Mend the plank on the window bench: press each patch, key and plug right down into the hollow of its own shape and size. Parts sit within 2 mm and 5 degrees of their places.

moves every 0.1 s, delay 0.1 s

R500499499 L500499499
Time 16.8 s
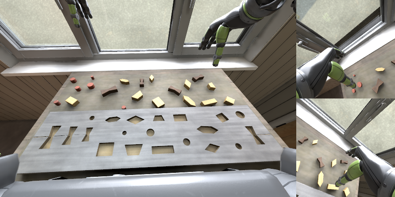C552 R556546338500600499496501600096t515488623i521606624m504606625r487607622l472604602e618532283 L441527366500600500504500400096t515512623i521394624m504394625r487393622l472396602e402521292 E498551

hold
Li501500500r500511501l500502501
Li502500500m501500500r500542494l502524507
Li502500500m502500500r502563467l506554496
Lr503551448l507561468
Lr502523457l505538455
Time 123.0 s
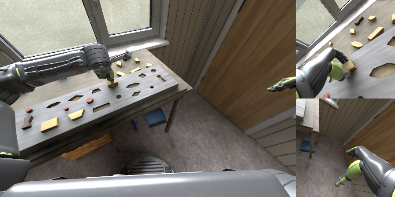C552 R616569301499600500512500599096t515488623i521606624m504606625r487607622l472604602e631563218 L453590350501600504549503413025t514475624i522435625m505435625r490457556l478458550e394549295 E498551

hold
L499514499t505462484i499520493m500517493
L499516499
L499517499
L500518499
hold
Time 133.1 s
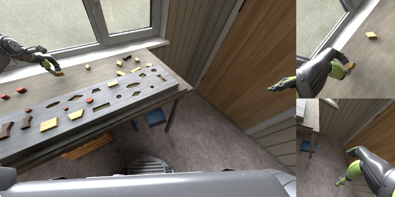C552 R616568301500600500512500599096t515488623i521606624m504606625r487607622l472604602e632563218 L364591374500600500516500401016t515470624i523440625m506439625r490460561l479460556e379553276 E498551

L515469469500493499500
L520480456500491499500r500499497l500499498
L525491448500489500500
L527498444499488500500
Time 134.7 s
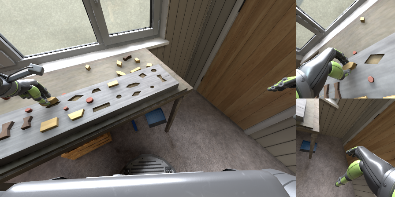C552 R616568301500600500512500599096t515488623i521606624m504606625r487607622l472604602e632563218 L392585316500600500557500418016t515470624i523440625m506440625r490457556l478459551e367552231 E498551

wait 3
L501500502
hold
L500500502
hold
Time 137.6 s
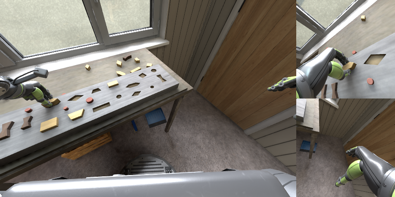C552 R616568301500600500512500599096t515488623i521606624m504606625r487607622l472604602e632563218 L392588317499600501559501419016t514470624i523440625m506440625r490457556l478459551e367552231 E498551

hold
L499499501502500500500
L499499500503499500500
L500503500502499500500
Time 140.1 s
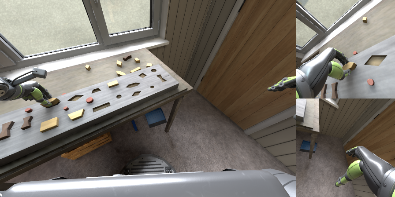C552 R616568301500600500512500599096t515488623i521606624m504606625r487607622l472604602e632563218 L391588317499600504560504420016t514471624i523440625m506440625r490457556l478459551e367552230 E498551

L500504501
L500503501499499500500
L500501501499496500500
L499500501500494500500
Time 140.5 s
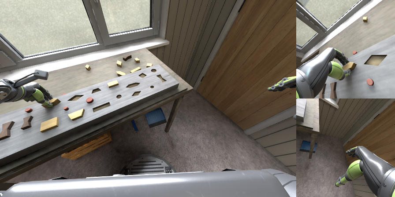C552 R616568301500600500512500599096t515488623i521606624m504606625r487607622l472604602e632563218 L392589317499600505561504421016t514471624i523440625m506440625r490457556l478459551e367552229 E498551

L499501501500499500500
L499501500500505500500
L500501500500508500500
L501501500500508500500
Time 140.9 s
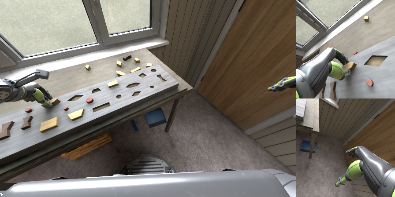C552 R616568301500600500512500599096t515488623i521606624m504606625r487607622l472604602e631563218 L391589316499600505562505421015t514471624i523441625m506440625r490457556l478459551e367552229 E498551

L501501501500502500500
L502501502500495500500
L501501503499491500500
L501501504499492499500
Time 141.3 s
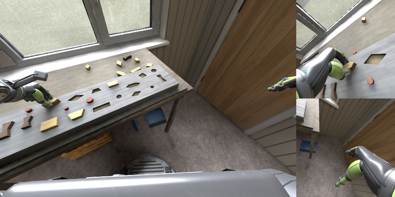C552 R616568301500600500512500599096t515488623i521606624m504606625r487607622l472604602e632563218 L392589317498600505560505420015t515471624i523440625m506440625r490457556l478459551e367551229 E498551

L499501503500499500500
L497501502500505500500
L497501501500508500500
L497501500500508500500
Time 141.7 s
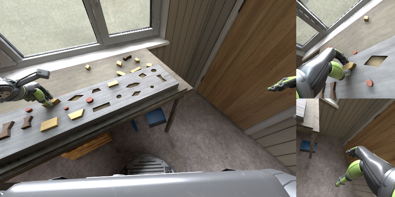C552 R616568301500600500512500599096t515488623i521606624m504606625r487607622l472604602e631563219 L391589317499600504562504421015t514471624i523441625m506440625r490457556l478459551e367552230 E498551

L498501499500502500500
L499501499500494500500
L500501499500491500500
L502501499500492500500
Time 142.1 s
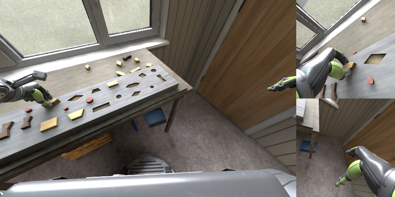C552 R616568301500600500512500599096t515488623i521606624m504606625r487607622l472604602e631563218 L391589316499600504558504419015t516471625i523440625m506440625r490457556l478459551e367551229 E498551

L502501500500498500500
L502501502500505500500t504470488m499516492
L501501503499509500500
L500502503499508500500
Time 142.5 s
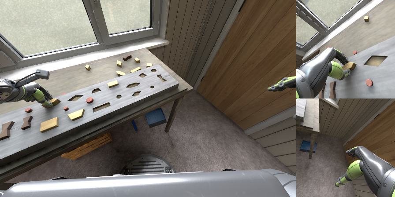C552 R616568301500600500512500599096t515488623i521606624m504606625r487607622l472604602e632563218 L392589316498600505562505422015t514470624i523440625m506440625r490457556l478459551e367551230 E498551

L500504502500502500500
L499506501500496500500
L499509500500495500500
L500512501
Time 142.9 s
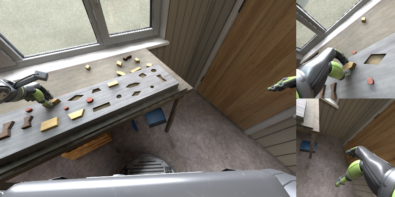C552 R616568301500600500512500599096t515488623i521606624m504606625r487607622l472604602e631563219 L391589317498600505559505419015t515471624i523441625m506440625r490457556l478459551e367551229 E498551

hold
R498499502 L499512500m499514494
L499512501498500499500
hold
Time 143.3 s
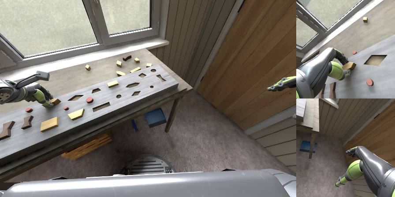C552 R616568301499600500512500599096t515488623i521606624m504606625r487607622l472604602e631563219 L391590317498600506561506421015t514471624i523441625m506441624r490457556l478459551e366551230 E498551

hold
L499507500
L500502500
L500499500
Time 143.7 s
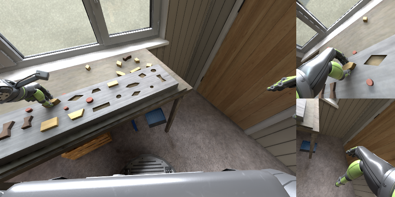C552 R616568301499600500512500599096t515488623i521606624m504606625r487607622l472604602e631563219 L391589317499600505561505421015t514471624i523441625m506440625r490457556l478459551e366551230 E498551

L500497500
L500496501
L500495501
hold
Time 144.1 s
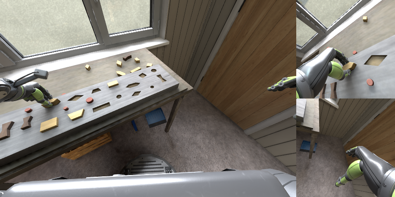C552 R616568301500600500512500599096t515488623i521606624m504606625r487607622l472604602e632563218 L392589316499600504561504421016t514471624i523441625m506440625r490457556l478459551e367551230 E498551

hold
hold
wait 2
L500501501
L500503501
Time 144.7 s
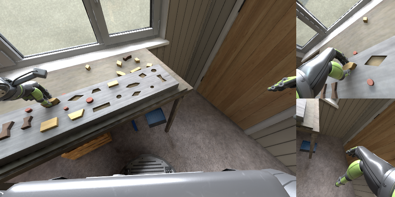C552 R616568301500600500512500599096t515488623i521606624m504606625r487607622l472604602e632563218 L392588317499600504561504421016t514471624i523441625m506440625r490457556l478459551e367551230 E498551

L500504501
L499503501
L499501500500496500500
L499500500500494500500
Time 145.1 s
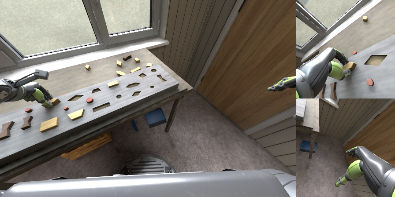C552 R616568301500600500512500599096t515488623i521606624m504606625r487607622l472604602e632563218 L391589317499600504561504421016t514471624i523441625m506440625r490457556l478459551e367551230 E498551

L500501501500499500500
L500501500500505500500
L500500499500508500500
L500500500500508500500
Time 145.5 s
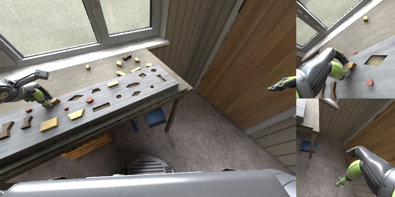C552 R616568301500600500512500599096t515488623i521606624m504606625r487607622l472604602e632563218 L391589316499600505560505420016t514471624i523441625m506440625r490457556l478459551e367551229 E498551

L501500501500502500500
L502500502500494500500
L501501503499491500500
L500501504499493500500
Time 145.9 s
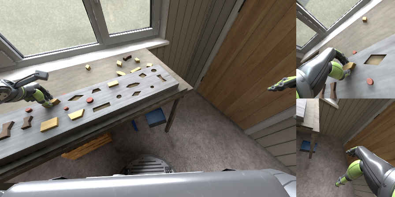C552 R616568301500600500512500599096t515488623i521606624m504606625r487607622l472604602e632563218 L392589317498600505561505421015t514471624i523441625m506440625r490457556l478459551e367551229 E498551

L499500503500499500500
L497500502500505500500
L497501501500508500500
L497501500500508500500
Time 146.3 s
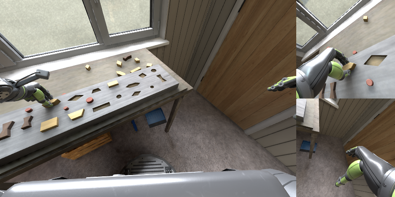C552 R616568301500600500512500599096t515488623i521606624m504606625r487607622l472604602e631563219 L391589317499600504560504420015t514472624i523441625m506441625r490457556l478459551e367551230 E498551

L497501499500502500500
L498501499500494500500
L500501499500491500500
L501501499500492500500
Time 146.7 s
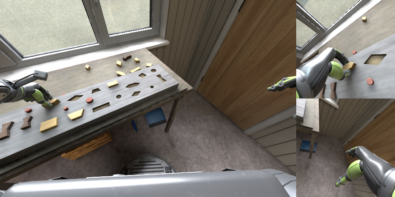C552 R616568301500600500512500599096t515488623i521606624m504606625r487607622l472604602e631563218 L391589316499600505561504421015t514471624i523441625m506440625r490457556l478459551e367551228 E498551

L501501501500498500500m499515492
L501501502500505500500
L501501502500509500500
L500501503499508500500
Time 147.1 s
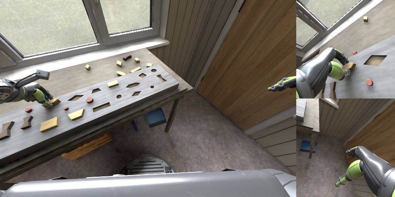C552 R616568301500600500512500599096t515488623i521606624m504606625r487607622l472604602e632563218 L392589317498600505560505420015t513471624i523441625m506440625r490457556l478459551e367551230 E498551

L499503502499501500500
L499506501500495500500
L499509501
L499511501
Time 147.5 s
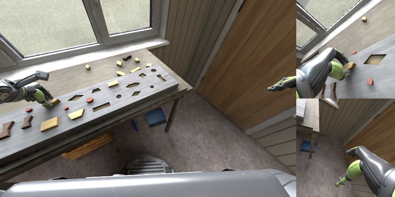C552 R616568301499600500512500599096t515488623i521606624m504606625r487607622l472604602e631563219 L391590317498600505560505420015t514471624i523441625m505440625r490457556l478459551e367551229 E498551

L499511500
hold
L499511501
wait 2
L499506501
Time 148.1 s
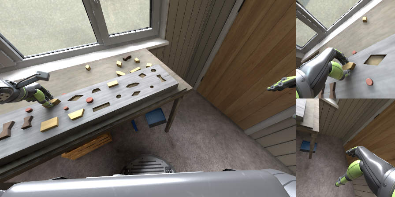C552 R616568301499600500512500599096t515488623i521606624m504606625r487607622l472604602e631563219 L391590317498600506560505420015t514471624i523441625m505441624r490457556l478459551e366551230 E498551

L499502500
L499499500
L499496501
L499495501500499500500
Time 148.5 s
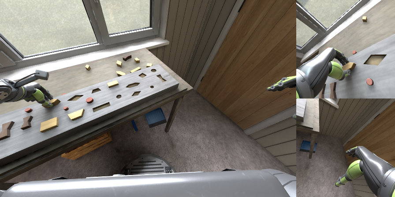C552 R616568301500600500512500599096t515488623i521606624m504606625r487607622l472604602e632563219 L392589317499600504560504420015t514471624i523441625m505440625r490457556l478459551e367551229 E498551

L499495501
hold
L500498500
hold
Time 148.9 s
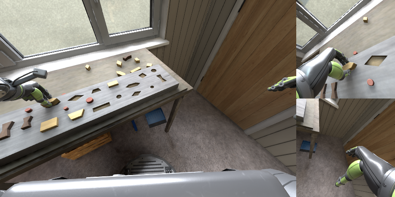C552 R616568301500600500512500599096t515488623i521606624m504606625r487607622l472604602e632563218 L391588317499600504561504421016t514471624i523441625m505440625r490457556l478459551e367551230 E498551

L500500501
L500499501
L500494501499500500500
L499487503498500500500
L492482509497500499500
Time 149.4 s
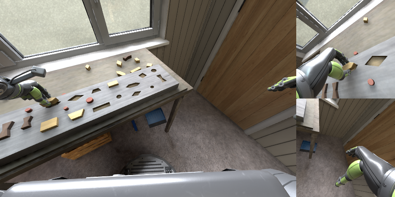C552 R616568301500600500512500599096t515488623i521606624m504606625r487607622l472604602e632563218 L391586316499600504561504421016t514471624i523441625m505440625r490457556l478459551e367551230 E498551

L483480517497500499500
L470487528498500499500
L460497537
L458508538
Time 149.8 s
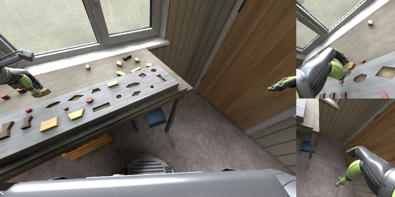C552 R616568301500600500512500599096t515488623i521606624m504606625r487607622l472604602e632563218 L382579326500600500561500421015t514471624i523441625m505440625r490457556l478459551e367551237 E498551

L463517533502500501500
L475526522503500502500
L487530512504500502500
L495527505504500502500
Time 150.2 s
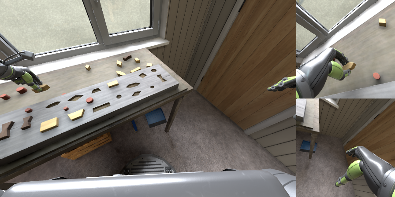C552 R616568301500600500512500599096t515488623i521606624m504606625r487607622l472604602e632563218 L369586337500600502561501421015t514471624i523441625m505440625r490457556l478459551e367553242 E498551

L498521501503500501500
L500514500502500501500
L500509500
L500506501
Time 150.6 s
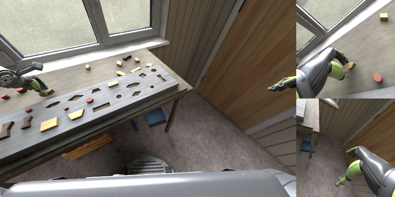C552 R616568301500600500512500599096t515488623i521606624m504606625r487607622l472604602e632563218 L367596338498600506561506421015t514471624i523441625m505440625r490457556l478459551e367554240 E498551

L500506501
L501505501
L501504501
hold
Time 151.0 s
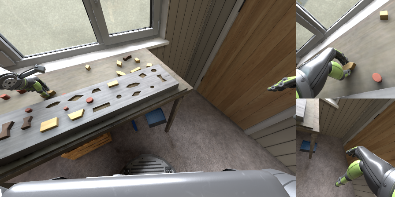C552 R616568301500600500512500599096t515488623i521606624m504606625r487607622l472604602e632563218 L367599338498600506561506421015t514471624i523441625m505440625r490457556l478459551e367554240 E498551

L500501500
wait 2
Lt501484495i499507497m500507497
Lt501500500i500501500m500501500
Lt500502500i500498500m500498500
Lt500504500i500496500m500496500
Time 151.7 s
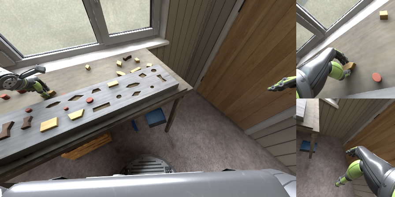C552 R616568301500600500512500599096t515488623i521606624m504606625r487607622l472604602e632563218 L367599338498600506561506421017t514472624i523440625m506440625r490457556l478459551e367554240 E498551

Lt500509500i500489500m500489500r500501502l500501501
Li500487500m500488500r500500504l500502505
Lt501504500i500491500m500492500r500501503
Li501497500r500502506
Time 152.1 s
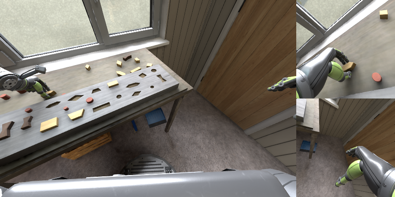C552 R616568301500600500512500599096t515488623i521606624m504606625r487607622l472604602e632563218 L367599338498600506561506421035t514480625i523430625m506430625r490458558l478460552e367554240 E498551

Lt501499500l501500502
Lt500499500m501500500r500500503l501500502
Lt500499500r500500502
Lr500500502l500500502
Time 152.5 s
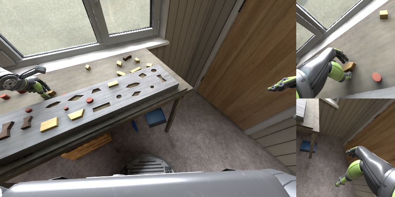C552 R616568301500600500512500599096t515488623i521606624m504606625r487607622l472604602e632563218 L367599338498600506561506421038t515480624i524427625m506427625r490459564l479461557e367554240 E498551

hold
Ll500500502
L500498501r500500501
L500496501
L500492501
L500486501
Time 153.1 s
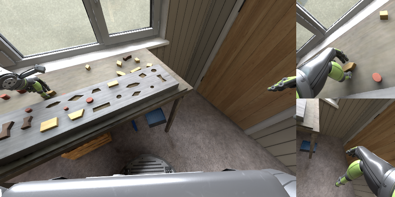C552 R616568301500600500512500599096t515488623i521606624m504606625r487607622l472604602e632563218 L367598338498600506561506421038t515480624i524427625m507427625r490459566l478461559e367554240 E498551

L500481501499500499500
L500478501496500498500
L500480501495500498500
L500486501
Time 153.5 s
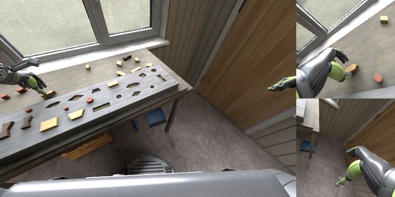C552 R616568301500600500512500599096t515488623i521606624m504606625r487607622l472604602e632563218 L367591338499600504561504421038t515480624i524427625m507427625r490459566l478461559e367554242 E498551

L500492501498500499500
hold
L500499501
hold
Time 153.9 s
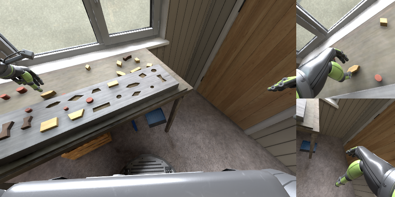C552 R616568301500600500512500599096t515488623i521606624m504606625r487607622l472604602e632563218 L367587338501600500561500421038t515480624i524427625m507427625r490459566l478461559e367553244 E498551

hold
L501506500500501501500t500501500i500499500m500499500
L502511499499502501500
L501508499
L500503500500501500500
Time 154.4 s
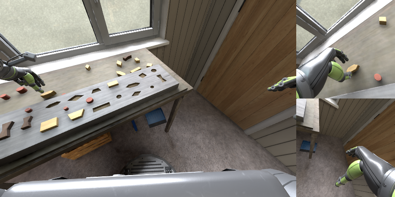C552 R616568301500600500512500599096t515488623i521606624m504606625r487607622l472604602e632563218 L368589338500600500560500420039t515480624i524426625m507426625r490459566l478461559e367554244 E498551

L500500501
hold
hold
hold
L500506500t500495500i500505500m500505500
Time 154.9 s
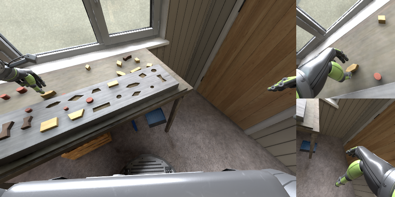C552 R616568301500600500512500599096t515488623i521606624m504606625r487607622l472604602e632563218 L368590338500600500559500419039t515480624i524426625m507426625r490459566l478461559e367554244 E498551

L500512500500501500500
L500516501500502500500t500495500i500505500m500505500
L500516501t500496500i500505500m500505500
L500513501t500496500i500505500m500505500
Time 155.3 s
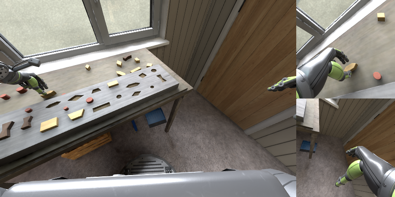C552 R616568301500600500512500599096t515488623i521606624m504606625r487607622l472604602e632563218 L368594338500600500558500418030t515476624i524431625m507431625r490459566l478461559e367554243 E498551

L500510500t500496500i500505500m500505500
L500505500t500495500i500505500m500505500
Lt500495500i500505500m500505500
Lt500499500i500501500m499500500
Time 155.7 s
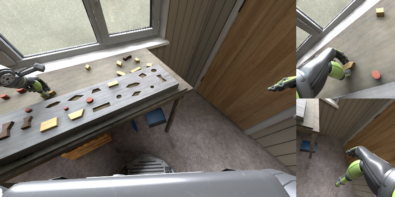C552 R616568301500600500512500599096t515488623i521606624m504606625r487607622l472604602e632563218 L368599338500600500558500418020t515471625i524437626m507437625r490459566l478461559e367554242 E498551

Lt501488496i499505498m499505497r500500499l501500499
L500499501t502476491i498511496m499510495r500500497l501500497
L500494501t503469487i497515494m499514493
L500487501t503471488r500500497l501500497
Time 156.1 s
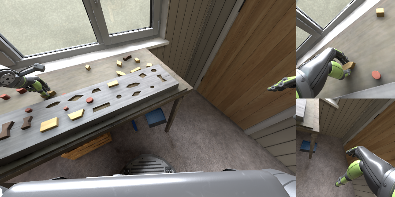C552 R616568301500600500512500599096t515488623i521606624m504606625r487607622l472604602e632563218 L368599338500600500558500418017t515469624i524438625m506438625r490459565l479461558e367554242 E498551

L501477500i497516494m500515493r500500497l501500498
L503469498l500500498
L510465492m500514494r500500497l500500498
L519467484
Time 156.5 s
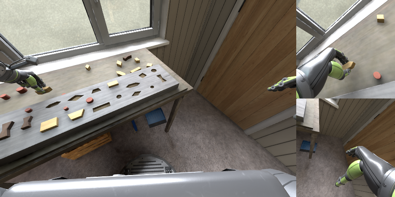C552 R616568301500600500512500599096t515488623i521606624m504606625r487607622l472604602e632563218 L368591338500600500558500418016t515469624i523438625m506438625r490460562l479461555e367554243 E498551

L531479473r500500497l500499498
L538492466
L539501466
L535506469r500499498l500499499
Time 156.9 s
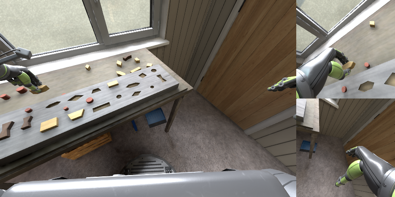C552 R616568301500600500512500599096t515488623i521606624m504606625r487607622l472604602e632563218 L381580327499600500558501418016t515468624i523438625m507438625r490460558l479460553e367552237 E498551

L525511479
L514513489
L506512496499501499500r499499499l500499499
L501508499
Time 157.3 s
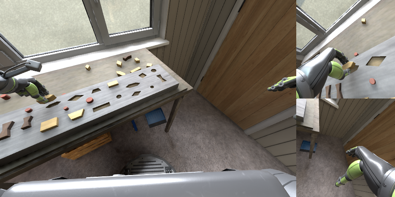C552 R616568301500600500512500599096t515488623i521606624m504606625r487607622l472604602e632563218 L392584317499600500558500418016t515468624i523438625m507438625r491459557l478459552e367551232 E498551

hold
hold
hold
L500503502500499500500
L500507502501498501500
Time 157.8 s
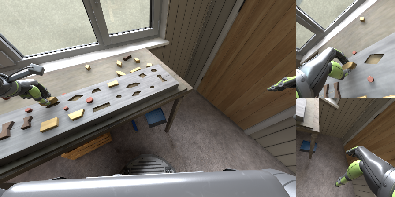C552 R616568301500600500512500599096t515488623i521606624m504606625r487607622l472604602e632563218 L392586316500600500557500418016t515468624i523438625m507438625r490458556l478458551e367550231 E498551

L500508501
L500508501500499500500
L500508501
L500508501
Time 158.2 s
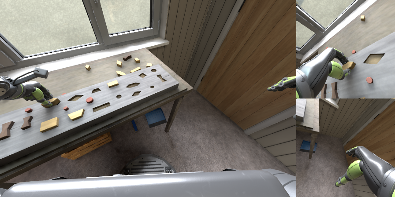C552 R616568301500600500512500599096t515488623i521606624m504606625r487607622l472604602e632563218 L392589316499600500559501419016t515468624i523438625m507438625r490458556l478458551e367551231 E498551

L499509500
L499511500
hold
hold
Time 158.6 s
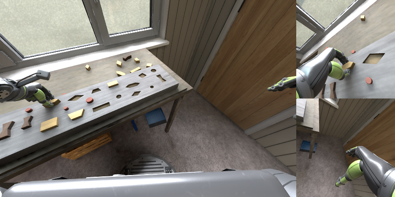C552 R616568301499600500512500599096t515488623i521606624m504606625r487607622l472604602e631563219 L392590317499600502559502419015t514468624i523438625m507438624r490458556l478458551e366550231 E498551

L499512500t505468486i498517494m499516493r500499500
L499514500t505466484i498518493m499517492
L499515500t505465484
L500516500
